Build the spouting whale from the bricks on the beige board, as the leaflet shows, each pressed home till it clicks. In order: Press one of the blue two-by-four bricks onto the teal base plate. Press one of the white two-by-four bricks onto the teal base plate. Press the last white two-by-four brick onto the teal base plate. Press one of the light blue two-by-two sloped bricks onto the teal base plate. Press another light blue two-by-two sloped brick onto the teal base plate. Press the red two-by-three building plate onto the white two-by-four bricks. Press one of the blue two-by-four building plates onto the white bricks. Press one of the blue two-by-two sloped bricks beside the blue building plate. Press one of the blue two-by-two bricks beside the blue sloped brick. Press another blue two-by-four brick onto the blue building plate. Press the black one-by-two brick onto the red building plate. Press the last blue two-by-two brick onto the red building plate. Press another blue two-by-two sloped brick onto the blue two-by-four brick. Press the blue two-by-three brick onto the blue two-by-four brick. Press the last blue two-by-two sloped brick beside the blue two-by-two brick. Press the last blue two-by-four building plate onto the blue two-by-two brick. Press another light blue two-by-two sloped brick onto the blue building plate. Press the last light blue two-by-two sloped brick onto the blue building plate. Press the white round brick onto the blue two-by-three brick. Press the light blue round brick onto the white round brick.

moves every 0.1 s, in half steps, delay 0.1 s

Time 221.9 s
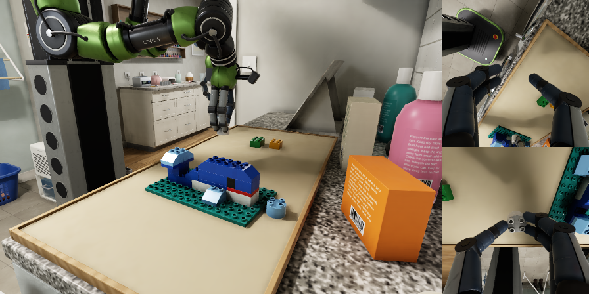C517 R503529403497600495463494407022t500480644i512520646m488519646e416478411 L498521486500600500600500495043t500530645i512471646m488470647e412475539

R509470334496520501500
R507476339496520501500
R507482346497518501500
R505496370497516501500
R504508398497512501500
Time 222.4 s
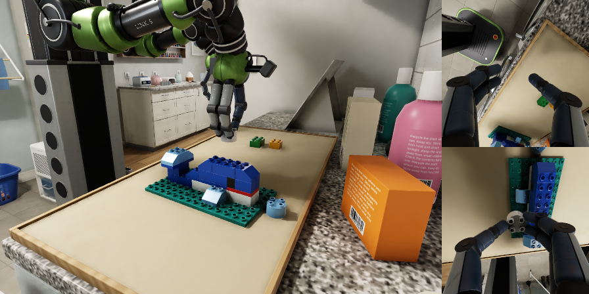C517 R505524370495600494450492413022t500480644i512520646m488519646e424473399 L498521486500600500600500495043t500530645i512471646m488470647e412475539

R502522435
R501528466
R500524489
hold
hold
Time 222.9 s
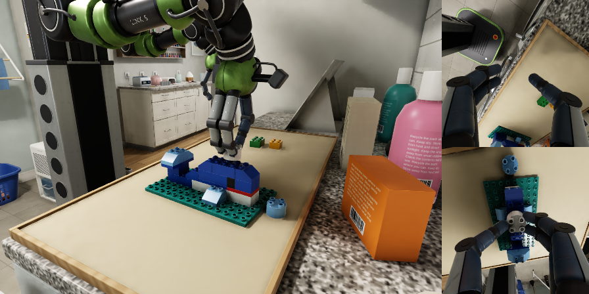C517 R506529359494600493447491416022t500480644i512520646m488519646e427471395 L498521486500600500600500495043t500530645i512471646m488470647e412475539

hold
hold
R498500499501502498500
R498502499501504496500 L497498501
R496504499
R496504501
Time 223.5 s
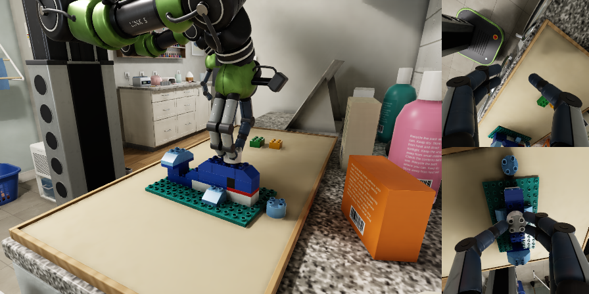C517 R506529359496600493446492416022t500480644i512520646m488519646e426471395 L498521486500600500600500495043t500530645i512471646m488470647e412475539

R495502502
R495502502
R495502502
R497504503
R497508503497500501500
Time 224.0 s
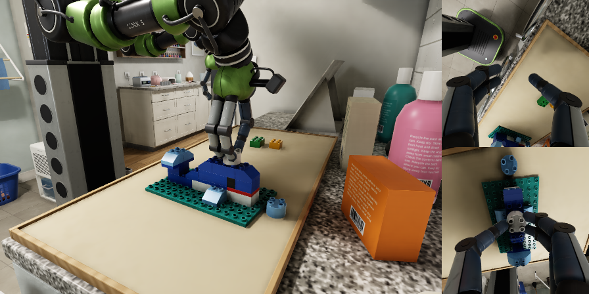C517 R506530359496600493445492417022t500480644i512520646m488519646e426472396 L498521486500600500600500495043t500530645i512471646m488470647e412475539

R499512502497500503500
R499516502494500504500
R497520501
R497520501503500499500
R496518501508500494500
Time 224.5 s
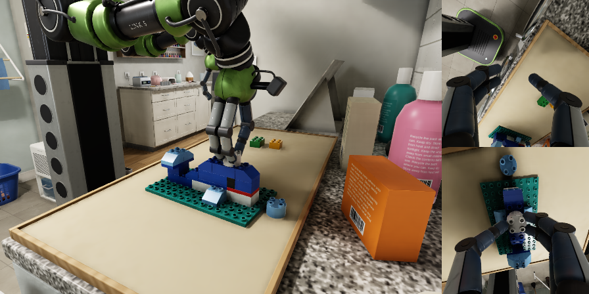C517 R506531359495599491446490417022t500481643i512520646m488520646e426471396 L498521486500600500600500495043t500530645i512471646m488470647e412475539

R496516501510500495500t500518493i500480492m500482493
hold
hold
R497516501
Rt500520492i500482494m500483494
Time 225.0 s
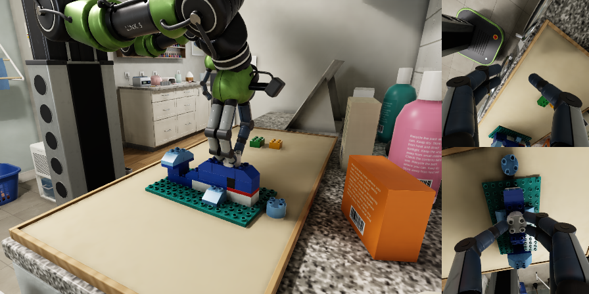C517 R506531359497600495445494416022t500481643i512520646m488519645e426471395 L498521486500600500600500495043t500530645i512471646m488470647e412475539

hold
R497512501t500510497i500491498m500491498
R497504501500500500500t500499500i500499500m500499500
R497500501t500498500i500501500m500501500
R497498501t500497500i500502500m500502500
Rt500497500i500503500m500503500
R497494501t500494501i500507500m500507500
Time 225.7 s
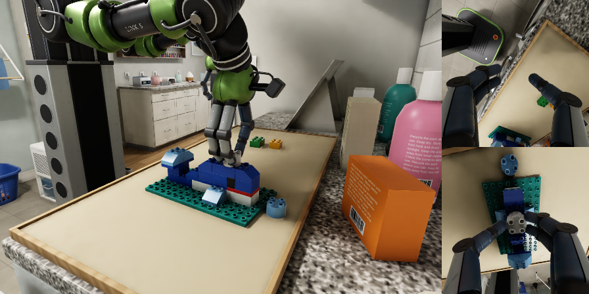C517 R506531359497600495445494416028t500477644i512523646m488522646e426472395 L499521486500600500600500495043t500530645i512471646m488470647e412475539

R497484501t500494501m500508500
R497468501499502497500t500495501
R508460494499508497500t500497501m500503501
R522462485501518498500t500498501i500501501
R545480469502534501500
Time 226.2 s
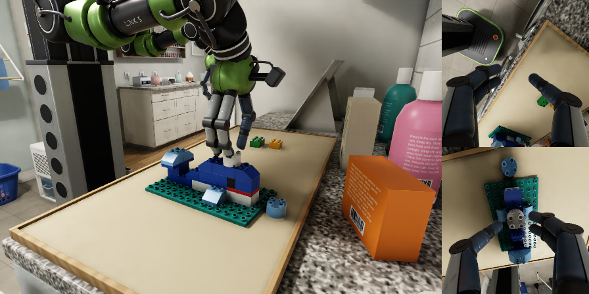C517 R507526358498600495442495419042t500470645i512529646m488530647e426471395 L498521486500600500600500495043t500530645i512471646m488470647e412475539

R565508455502554501500t500499500i500501500
R575528448503566499500
R573542449501566498500
R559542459501552498500
R542538472499536497500
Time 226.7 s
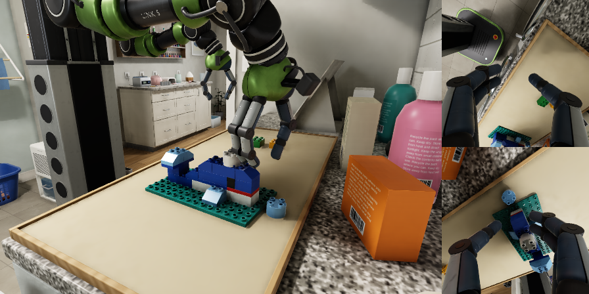C517 R521531349496600498416495446043t500469645i512530646m488530647e436464388 L498521486500600500600500495043t500530645i512471646m488470647e412475539

R525528483499520497500
R511516493
R503506499498504499500
hold
hold
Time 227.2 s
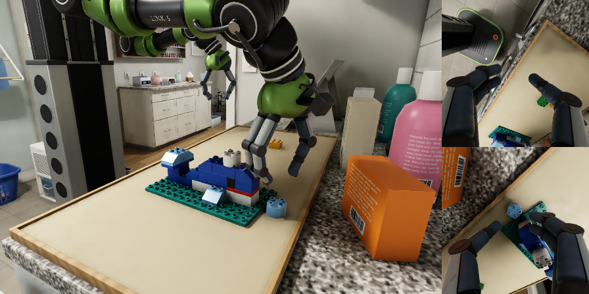C517 R524535347496600498411495454043t500469645i512530646m488530647e439461387 L498521486500600500600500495043t500530645i512471646m488470647e412475539

hold
R498514499
R498530499501502498500
R496552499
R498564499
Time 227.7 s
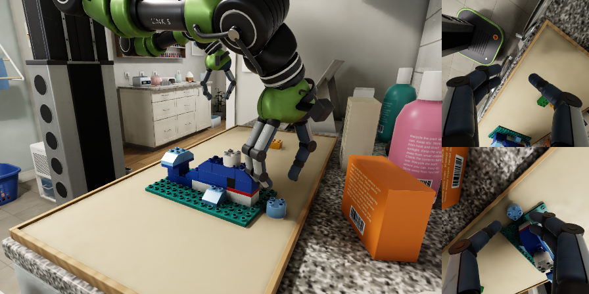C517 R524539347497600498411496455043t500469645i512530646m488530647e440461386 L498521486500600500600500495043t500530645i512471646m488470647e412475539

R498562499500502500500
R497550501t500504500i500496500m500495500
R497530501t500512500i500489500m500488500
R497516503t500508500i500492500m500492500
R497506501t500506498i500495499m500495498
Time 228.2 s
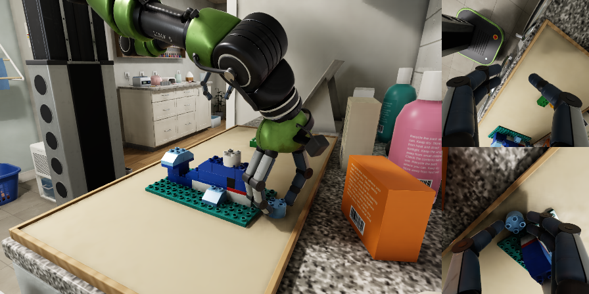C517 R524548347496600498410496456027t500477645i512522646m488522647e444456384 L498521486500600500600500495043t500530645i512471646m488470647e412475539

Rt500513495i500490497m500489496
R497500501t500521491i500484494m500483494
Rt500521491i500483494m500482494
Rt500519492
hold
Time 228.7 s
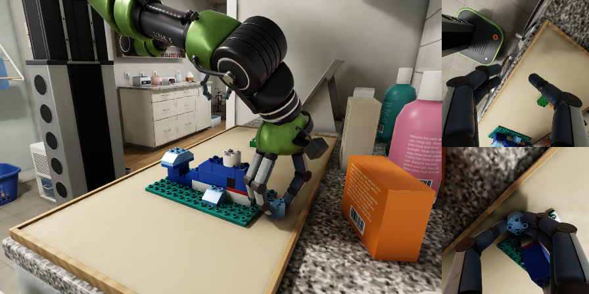C517 R524549347496600498410496456022t500481643i512520645m488520646e444456383 L498521486500600500600500495043t500530645i512471646m488470647e412475539

hold
R497494501
R497480501
R497462501
R497432501
R496406505
R483392511500506500500
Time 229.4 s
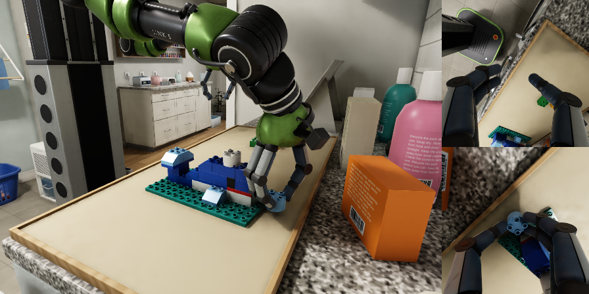C517 R524542347497600498410496456022t500481643i512520645m488520646e440460386 L498521486500600500600500495043t500530645i512471646m488470647e412475539

R469392523501512503500
R450404533501522504500
R439420542501528504500
R432436548501530504500
R432454548501528504500
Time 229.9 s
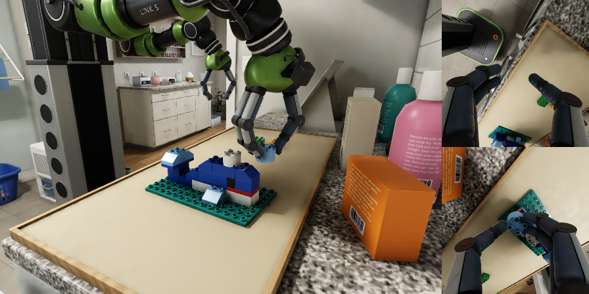C517 R517523352495600498406495466022t500481643i512520645m488520646e428470394 L498521486500600500600500495043t500530645i512471646m488470647e412475539

R441482543501522504500
R453510532501516504500
R469528521
R483534511
R494524504
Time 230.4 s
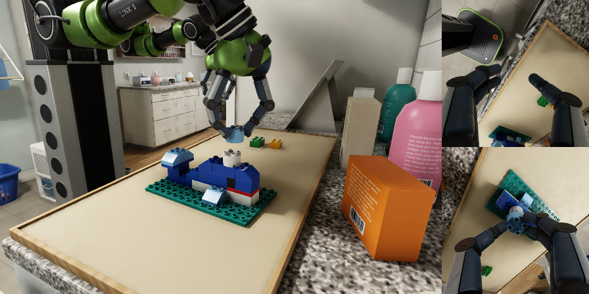C517 R506522358493600499403493479022t500481643i512520645m488520646e420475400 L498521486500600500600500495043t500530645i512471646m488470647e412475539

hold
R497504501
hold
hold
hold
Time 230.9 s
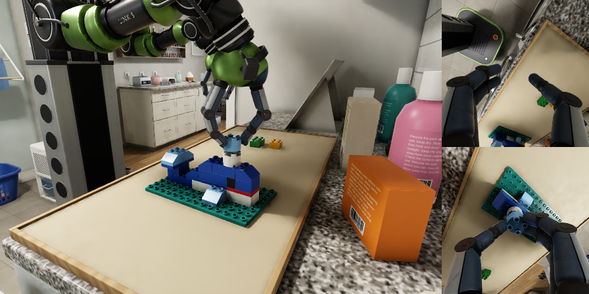C517 R506524359492600499403492479022t500481643i512520645m488520646e420475401 L498521486500600500600500495043t500530645i512471646m488470647e412475539

R500502500
R500504500498500499500
R502506501
R499506502
R497504503
R496502505
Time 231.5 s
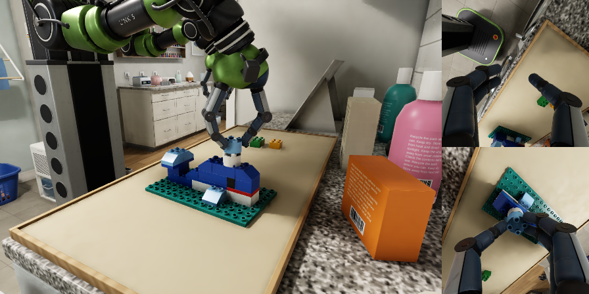C517 R507525359493600499403493479022t500481643i512520645m488520646e420475401 L498521486500600500600500495043t500530645i512471646m488470647e412475539

R497502503
R497504503t500518493i500483494
R497508501499500504500
R497512501498500506500
R500516500497500508500
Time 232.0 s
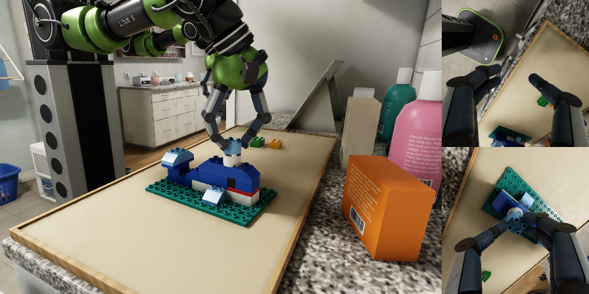C517 R506526359492600498403492479022t500481643i512520645m488520646e420475401 L498521486500600500600500495043t500530645i512471646m488470647e412475539

R497520501
R497518501501500498500
R496516501503500491500
hold
hold
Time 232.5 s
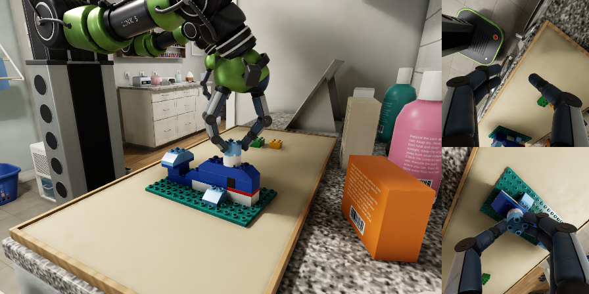C517 R506527359493600498403492479022t500481643i512520645m488520646e420475401 L498521486500600500600500495043t500530645i512471646m488470647e412475539

hold
hold
R497508501t500513496i500487496m500487496
R497500501501500498500t500504499i500495499m500495499
Rt500499500i500501500m500501500
R499498502t500498500i500502500m500502500
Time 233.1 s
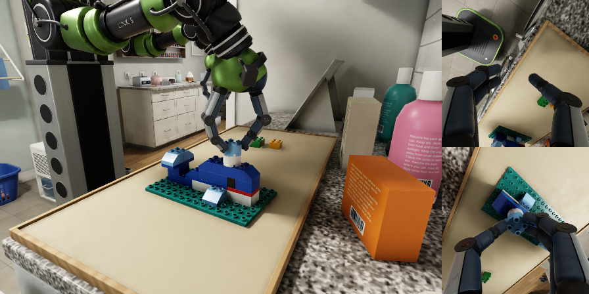C517 R506526359494600498402494479024t500480644i512521645m488521646e419476401 L498521486500600500600500495043t500530645i512471646m488470647e412475539

R499498502500500500500t500497500i500503500m500503500
R499492502t500497500i500504500m500504500
R497478501t500494501i500506501m500507501
R496466499t500494502
R493452489t500494501
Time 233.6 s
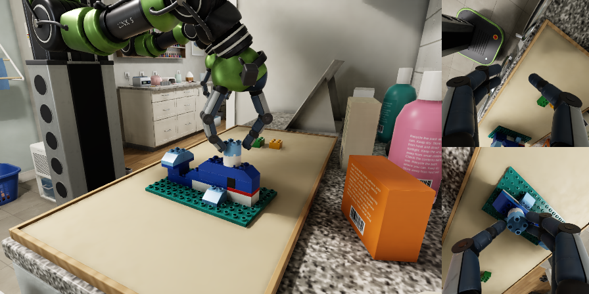C517 R507525359494600498402494479035t500474644i512527646m488527646e419476401 L498521486500600500600500495043t500530645i512471646m488470647e412475539

R488448475501502498500i500502500
R474456446501504496500t500498500
R459472422502506494500
R450490402502504494500
R446502394502504494500
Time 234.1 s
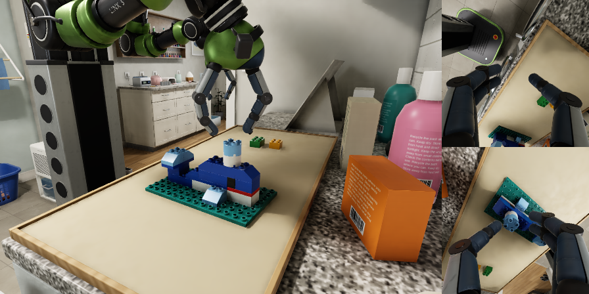C517 R503517350497600499402496481043t500470645i512529646m488530647e418475397 L498521486500600500600500495043t500530645i512471646m488470647e412475539

R450512400500502494500
R458516413500504494500
R469518438
R480518461
R488512481500502500500
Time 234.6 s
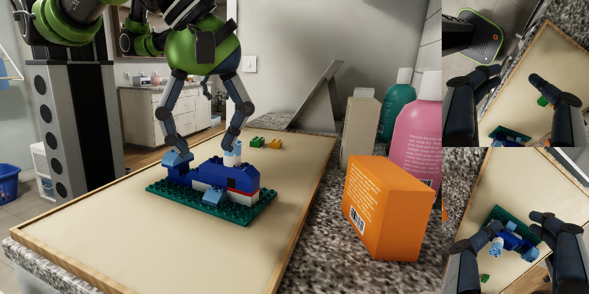C517 R495520332500600500401500483043t500470645i512529646m488530647e417473391 L498521486500600500600500495043t500530645i512471646m488470647e412475539

R494506494
hold
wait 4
R499498504
hold
hold
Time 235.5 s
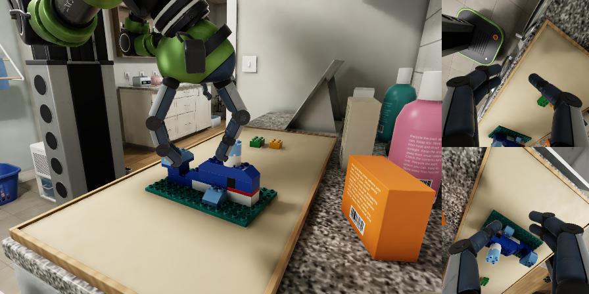C517 R494521331500600500401500484043t500470645i512529646m488530647e417473390 L498521486500600500600500495043t500530645i512471646m488470647e412475539

R499498502
hold
hold
hold
hold
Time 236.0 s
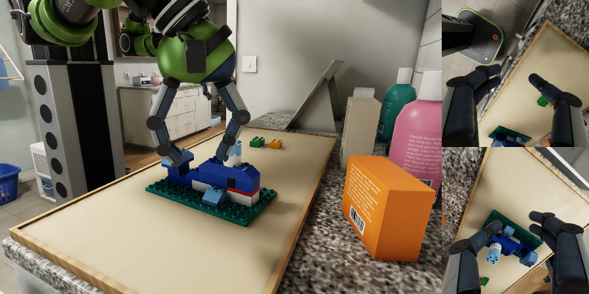C517 R494521331500600500401500484043t500470645i512529646m488530647e417473390 L498521486500600500600500495043t500530645i512471646m488470647e412475539

hold
hold
hold
hold
hold
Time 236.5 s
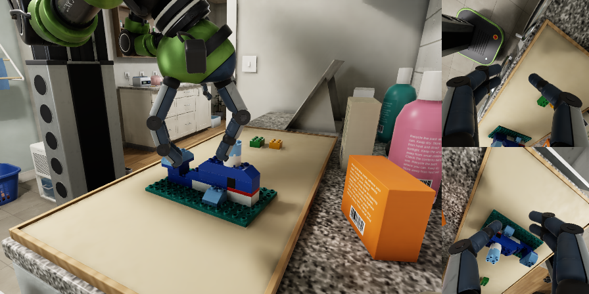C517 R494521331500600500401500484043t500470645i512529646m488530647e417473390 L498521486500600500600500495043t500530645i512471646m488470647e412475539

done
